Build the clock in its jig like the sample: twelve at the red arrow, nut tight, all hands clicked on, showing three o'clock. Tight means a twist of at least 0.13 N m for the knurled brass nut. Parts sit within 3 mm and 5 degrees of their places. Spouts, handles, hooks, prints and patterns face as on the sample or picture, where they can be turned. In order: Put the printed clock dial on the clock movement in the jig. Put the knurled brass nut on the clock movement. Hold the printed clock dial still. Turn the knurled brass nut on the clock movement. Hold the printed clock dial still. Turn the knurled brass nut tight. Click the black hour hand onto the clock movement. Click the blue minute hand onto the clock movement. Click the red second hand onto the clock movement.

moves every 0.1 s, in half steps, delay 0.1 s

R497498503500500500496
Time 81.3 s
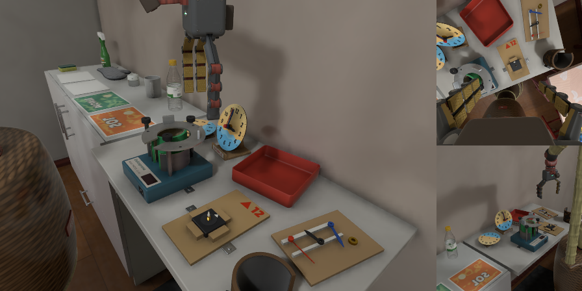C529 R493545369499600500530500404132e409416355

R494498508500498500500
R490500516500496500481
R480504542502496496500
R468508574504496489468
R457510598511506478500
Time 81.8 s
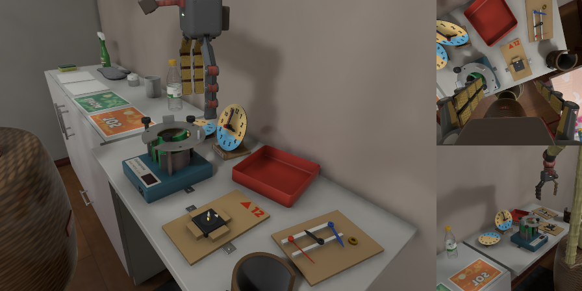C529 R491546374501600501532500405119e408416356

R455508605519520466469
R456506604531532462500
R458506600541540461471
R463506590547542469500
R467506579546536477500
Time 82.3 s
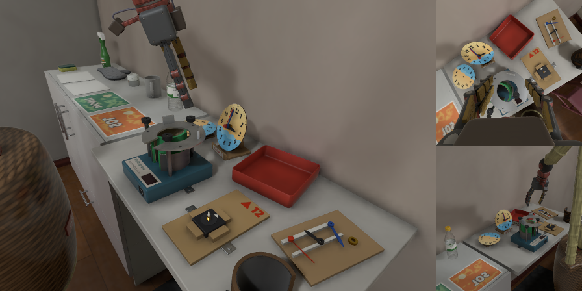C529 R481548400532593517511515402074e391414355

R471506571544530484500
R474508563538526489484
R477508553533520493500
R480508548529516497500
R479508546527514498500
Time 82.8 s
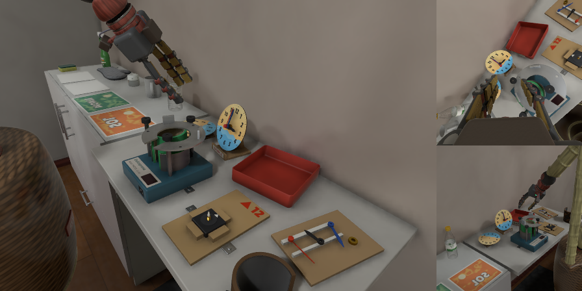C529 R475551415549580536492545411053e380421351

R481510547527514498500
R485510544526512497483
R486514540523510499500
R487516537520508499500
R488516536517508499500
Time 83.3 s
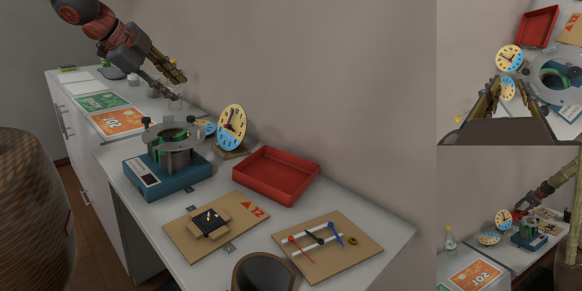C529 R470554425555570546483563424038e370439343

R488516533517510499500
R487518531516510500500
R487520531517510499500e501534492
R483530542520512496500e522518511
R476546556526518497500e548506539
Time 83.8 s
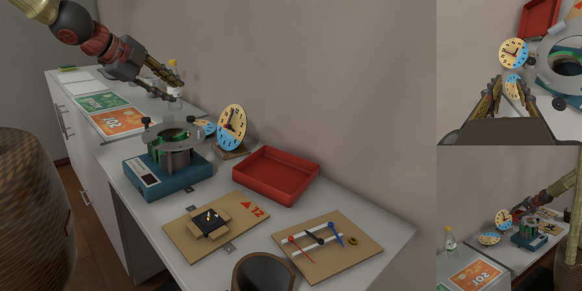C529 R467559432560562550478573436035e368451340

R473556561530520496500
R475554554529520494500
R476554546528518493500
R478550539526516494500
R480554535525512492500
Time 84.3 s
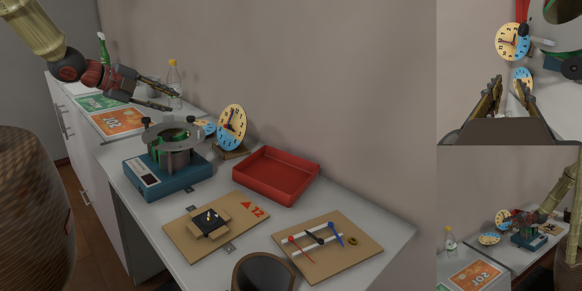C529 R461572445572546552473587459035e383452358

R481556534525508492500
R481560531525504492500
R484562531522502495500
R484572531516500494500
R489570530512498495500
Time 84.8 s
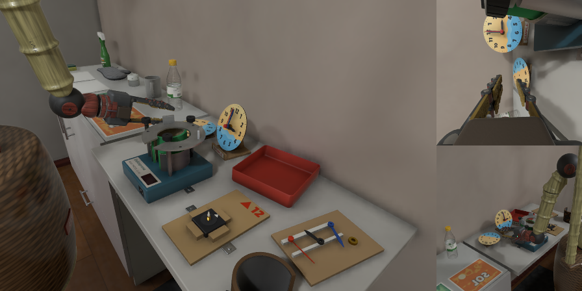C529 R456587453577531555477595480035e392464385

R497558521
R503536513
R505518506
hold
R503500503
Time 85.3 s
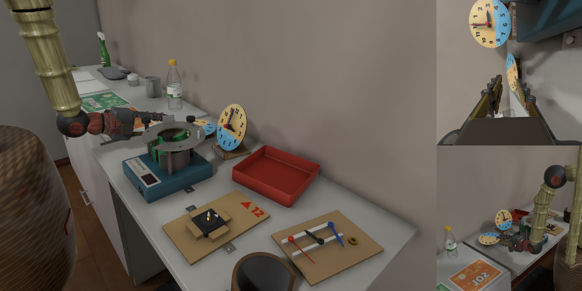C529 R455597457577527557478596483035e396476399

hold
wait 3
R501502504
hold
hold
R501500502
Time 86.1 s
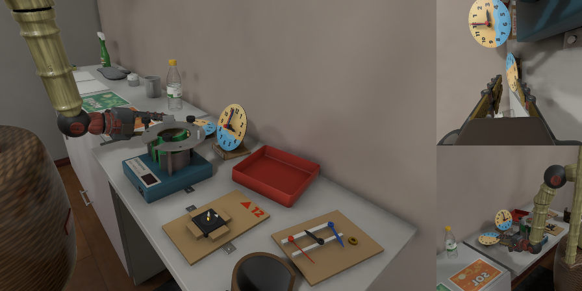C529 R456597457577528557478596483035e396476399

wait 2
R504506505
R506512508
R520522517501502502500
R533530527
R537528529
R529518523
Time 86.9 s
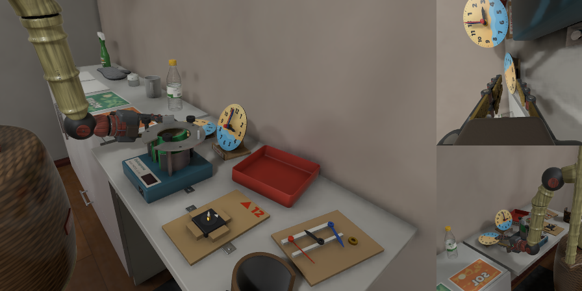C529 R459601460578527557478596484035e398481401

R517508514
R509502508498500501465
R504496505
R500488503500500500500
R500486503
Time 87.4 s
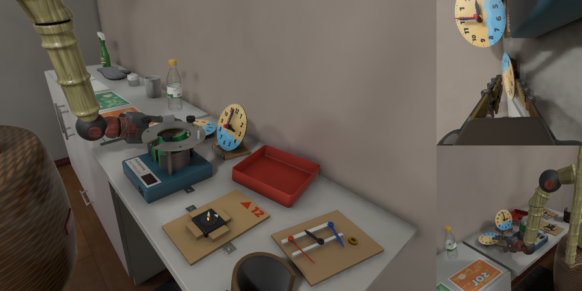C529 R464603463577528557477596484035e401483402

R500486503
R503490503
R501498502
hold
hold
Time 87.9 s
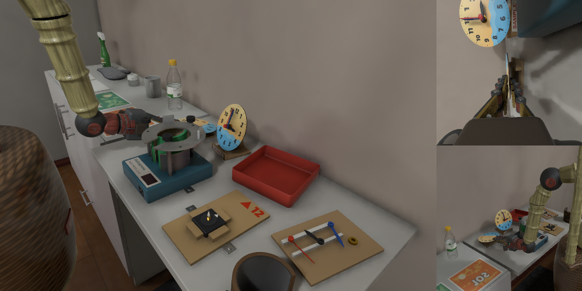C529 R464601463578528557477596484003e401481401

hold
R501498502
R501492502
R498476501
R496458501
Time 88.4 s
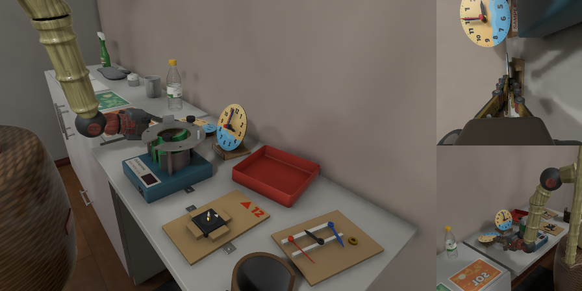C529 R464600463578527557478596484002e401480401

R484430500
R471408493
R463392481502498499500
R465390464
R477396441502496496500
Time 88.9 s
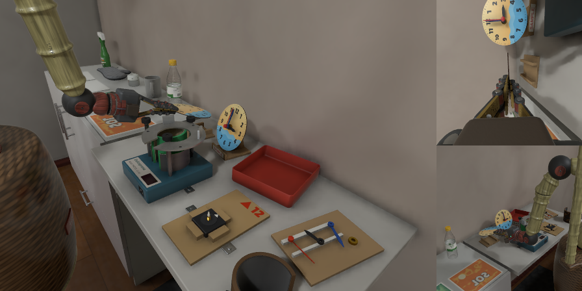C529 R458582461577528557477596484002e394464392

R493406423502496496500
R513422406502496496500
R529434400502496496500
R536452400502496496500
R537464404502498496500
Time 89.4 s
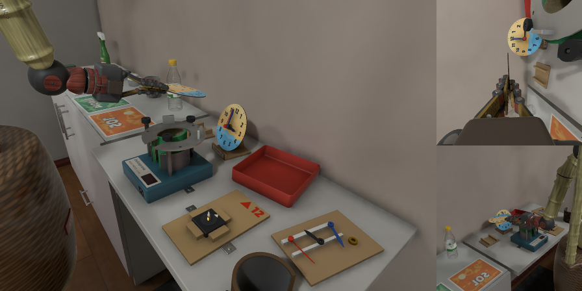C529 R457560441575526561480597484002e388445367

R538474411502498496500
R537480420502498496500
R537482422
R537486425502498499500
R535490424502498499500
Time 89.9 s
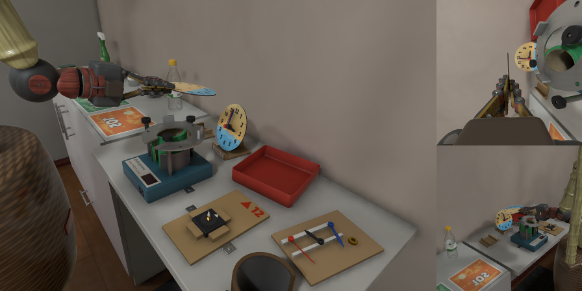C529 R466553418573523564483597485002e384440354

R537494425500498497500
R535494424500498497500
R537496422500498497500
R537498420502498499500
R539502413502498499500
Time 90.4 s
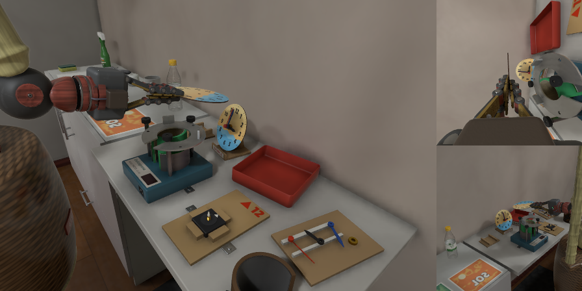C529 R474551398571521567484598486002e388439350

R539506406500496497500
R539512397502496496500
R540520392502496496500
R536532390502496499500
R529544390502496499500
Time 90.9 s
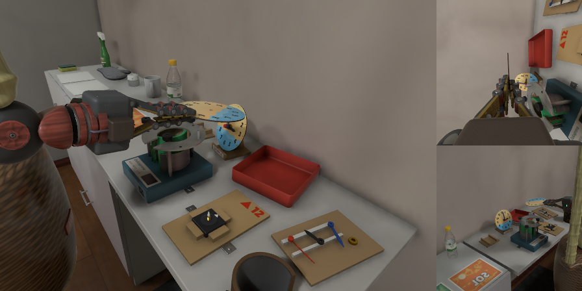C529 R483553373569518570487598488002e402443339

R516564401500498497500
R505582415500498497500e572576399
R496600439502498499500
R491614458500498500500
R486616480499498498500
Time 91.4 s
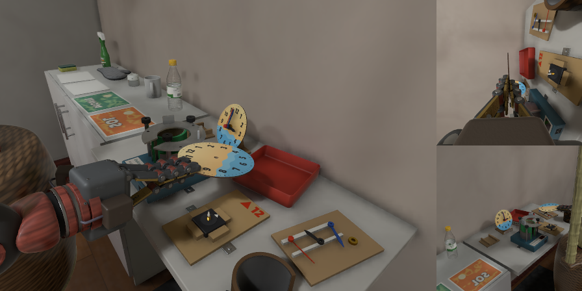C529 R486570348566515573490599489002e419459316

R486604493
R490580500
R496552501
R497528503
hold
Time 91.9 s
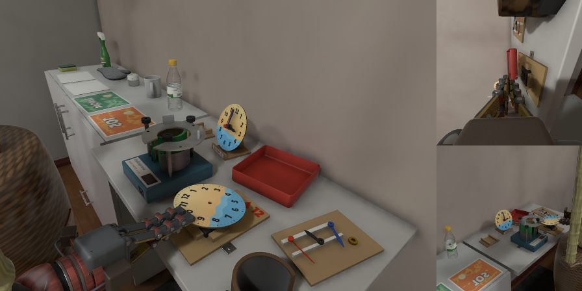C529 R484593345566514574491599490002e427480305

R500502503
hold
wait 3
R498498501
R498496501
hold
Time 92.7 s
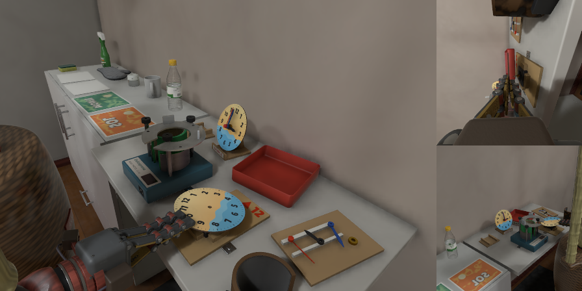C529 R484595345566515574490599489002e427482304

R498496501
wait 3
R497500503
R497504503
R497506505
R498506504
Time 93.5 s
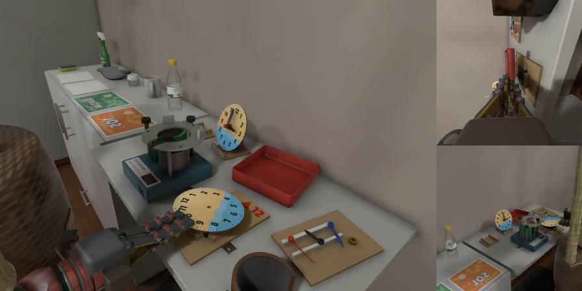C529 R483595345566515574491599489002e427482304

R497506505
R497506505503500500500
R497506505
R498508501500500500500
R498508501
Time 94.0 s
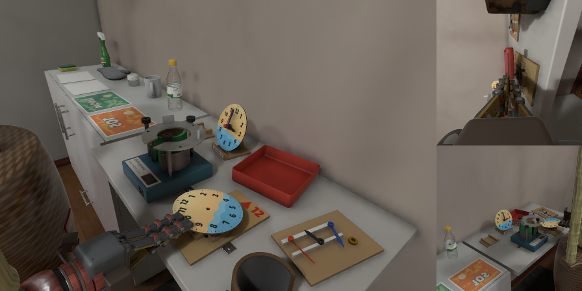C529 R483597346566514574490599490002e428484304

R498510501
R500510503
R500508503
R500508503
R498508501
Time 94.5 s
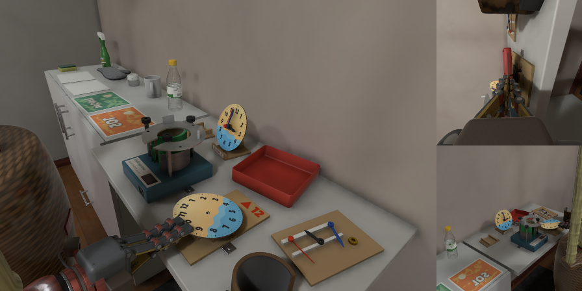C529 R483600346566514574490599490002e429487303

R498508501
R498508501
R498498501
hold
R500494503
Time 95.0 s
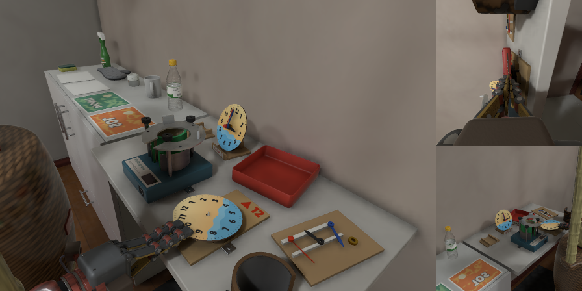C529 R483602346566513574491599490002e429489302

hold
hold
hold
R501500502
hold
R497500500
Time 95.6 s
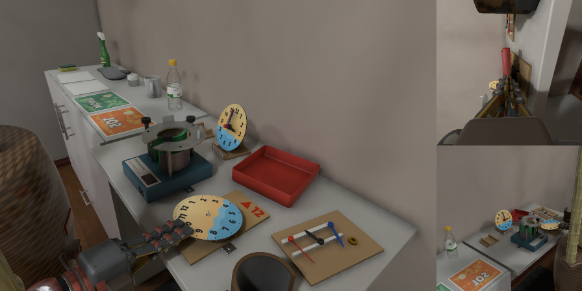C529 R483602346566514574490599490002e429488302

hold
R496500501
R497500505
R499500506
R504500505
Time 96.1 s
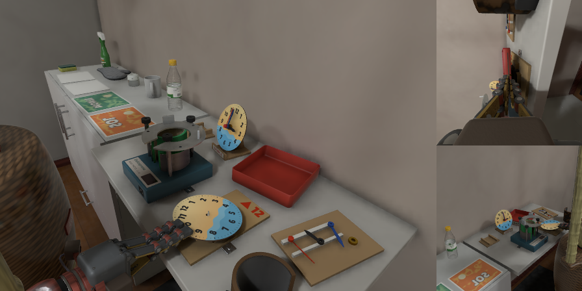C529 R482602346566513574491599490002e429488302

R504500499
R502498496
R497498497
R494498499
R497500503
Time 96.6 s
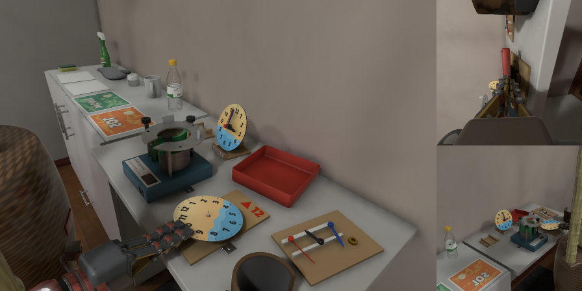C529 R483602346566514574490599490002e429488302

R498500504
R498502504
R500502503
hold
R498500501
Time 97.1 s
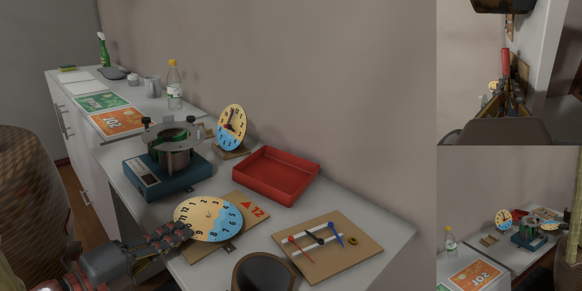C529 R483603346566514574490599490002e430489302

hold
hold
R498498501500500500526
hold
hold
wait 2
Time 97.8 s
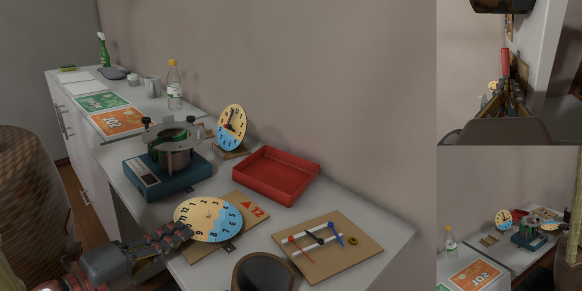C529 R483603346566514574490599490002e430489302

hold
hold
hold
hold
hold
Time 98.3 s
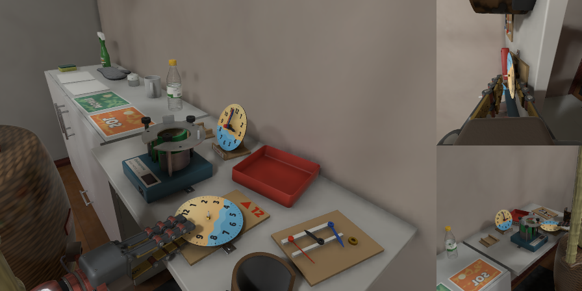C529 R483603346566514574490599490032e430489302

R498498501
R496498498500502500500
R488498489503506503500
R478498477504512505500
R488480473498510501500
R516450482488500492500
R552432493470492489500
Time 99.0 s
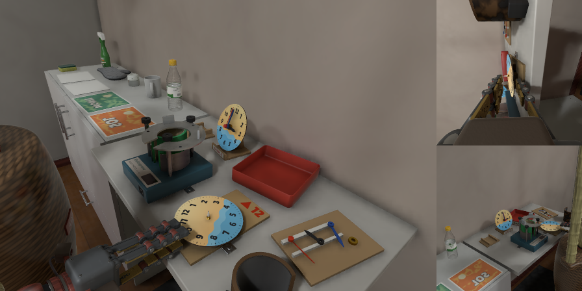C529 R480602342570514570488599492032e426488299

R573442507453488490500
R578460513442494496500
R573474512443508503500
R563482510445522506500
R557488510448528507500
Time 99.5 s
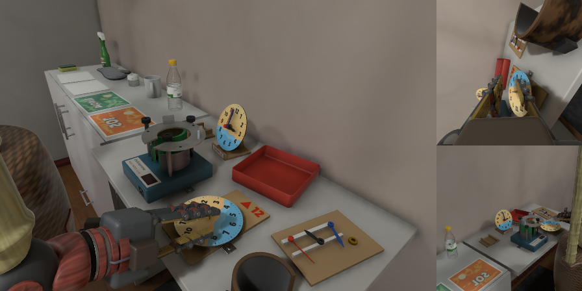C529 R496590342568538562493588454032e425464317

R555494509445526506500
R559498508441522507500e469460585
R562500509436514511500
R563504507435508515500
R566506510441500523500
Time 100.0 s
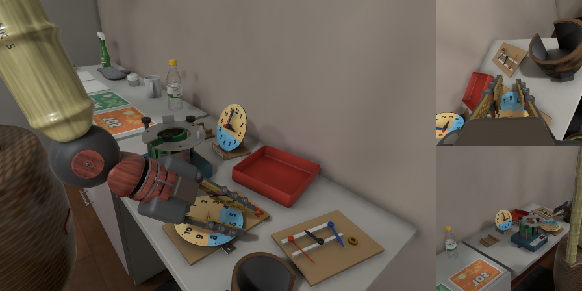C529 R512589344574564523477555420032e417451340

R568508513454496533500
R567504515471496534500
R551504512487500529500
R536506509498504523500
R530508509503506519500
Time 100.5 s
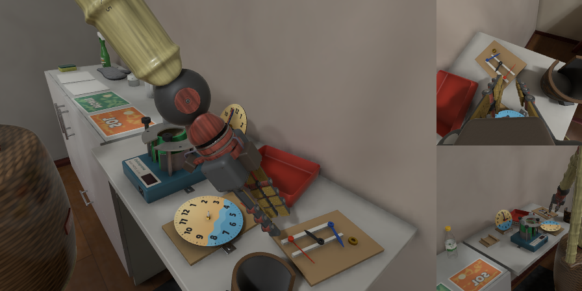C529 R528591346555583499470518406032e423453349

R530506509503506516500
R539506509505512522500
R556506511510520531500
R570506515512528539500
R575506516510528541500
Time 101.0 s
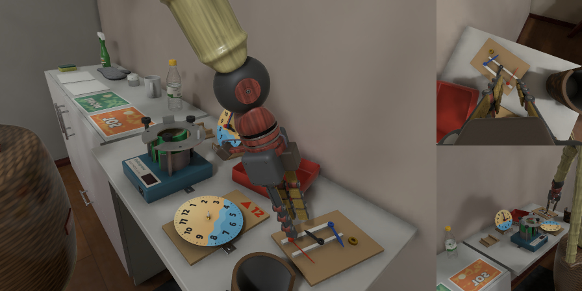C529 R538593347537593498458515411032e450445349

R573502512507524536500
R569504511504516533500
R571504511501508530500
R579510510501500520500
R581516510500496510500
